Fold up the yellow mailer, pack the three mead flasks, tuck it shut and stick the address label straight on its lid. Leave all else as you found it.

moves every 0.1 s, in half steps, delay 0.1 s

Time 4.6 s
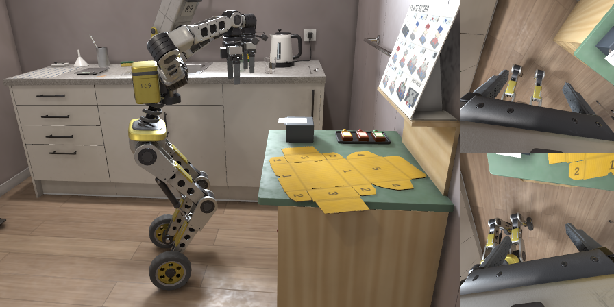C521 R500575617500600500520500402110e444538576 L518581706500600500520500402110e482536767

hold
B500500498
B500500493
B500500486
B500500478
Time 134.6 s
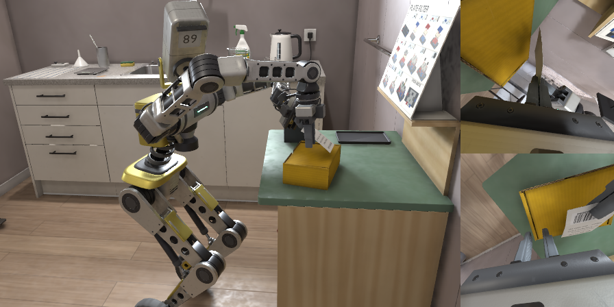C521 R556607525508600497542500591022e483547507 L559604549531530410539410483000e548581670

R506502502 L498524499
R531508513500498500500 L490526502
R555516527 L485532506
R557526544 L485536509
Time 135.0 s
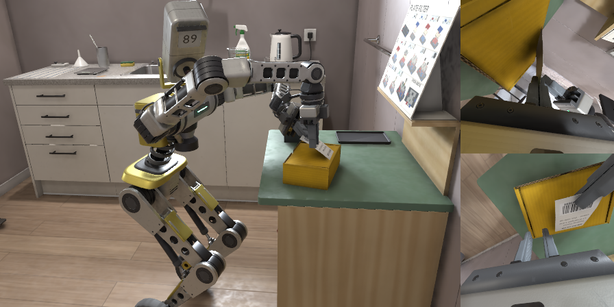C521 R561608527508600497541500591022e486549509 L558610549531530410539410483000e549587670

R547530556500498500500 L486536507e497546503
R539530563 L489534504e497550503
R532532562 L493530502e496548502
R518532538 L494516501e497526500
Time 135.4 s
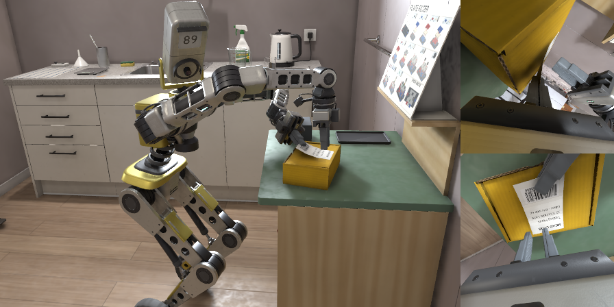C521 R571615539507600497540500592022e497557520 L555618550531530410539410483000e548596671

R505532512
R498532499
R500530497 L500500500500500500500
R500518500 L500500500
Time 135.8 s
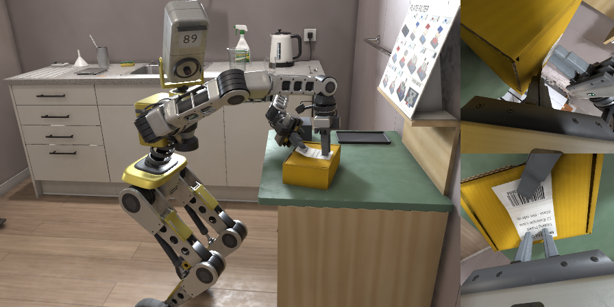C521 R573622543508600497540500592022e500560523 L555619550531530410539409483000e548600671

R500512500
hold
hold
L500496500500500500510
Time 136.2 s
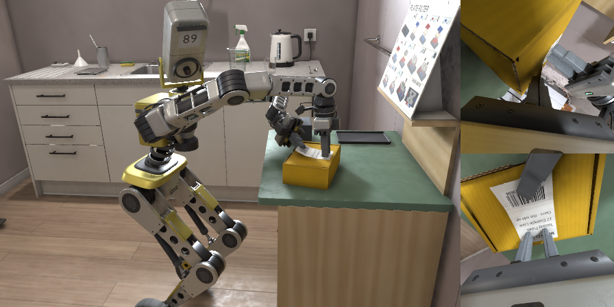C521 R573622543508600497540500592022e500560523 L555619550531530410539409483000e548600671

L503494500500500500516e499506502
L503492500e500500497
L501492498e501496498
R500502500 L489494504
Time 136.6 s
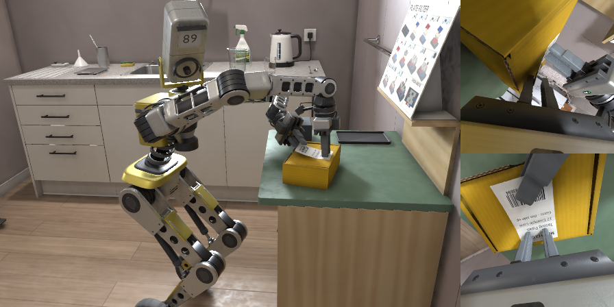C521 R573622543508600497540500592022e500560523 L555617550531530410539409483016e548600671

R497490500 L476496511
R485480506 L467498515
R470476512 L470498517500500500508
R460496517 L491494536
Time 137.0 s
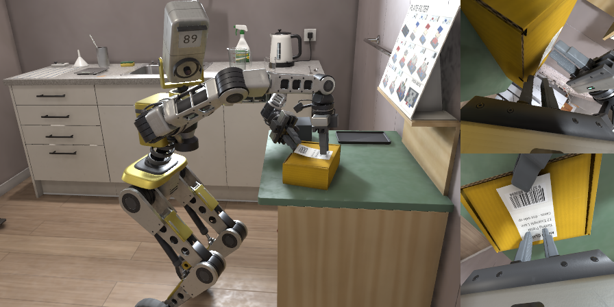C521 R571619544508600497540500592022e499559522 L550617552531530410539409483016e547601672

R462516515 L511492556500500500507
R476524511 L520490563
R492524504 L520492563500500500508
L520490563e454468566
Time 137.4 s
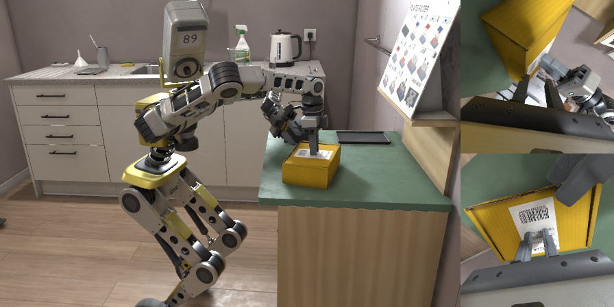C521 R564622546508600497540500592022e495554519 L552615563531530410539409483031e542598684

R498508499 L520490563500500500510
R490494502 L523484560
R481482508 L522480555502500501510
R465482515 L522476552
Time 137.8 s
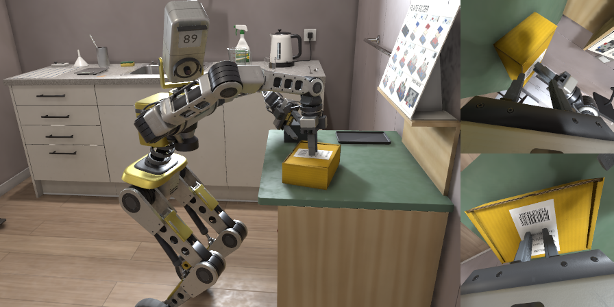C521 R563622547508600497540500592022e495554518 L556612577531530410539409484049e531592698

R454498519e474468494 L522474552500500500510
R469516513e486482499 L522474552
R488526505e498500499 L522476552500500500510
R497520500e504506498 L523476550
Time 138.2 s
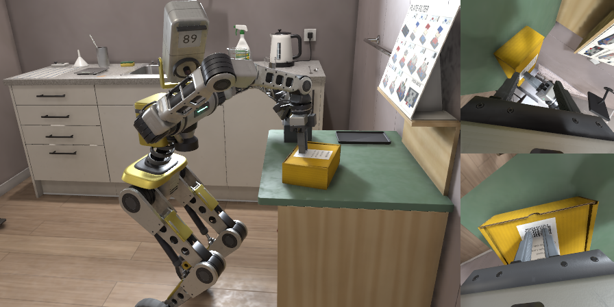C521 R556622550508600497540500592022e490549517 L562606590531530410539409484080e521589706

Re503504500 L519476546
L511486527
L504496508
hold
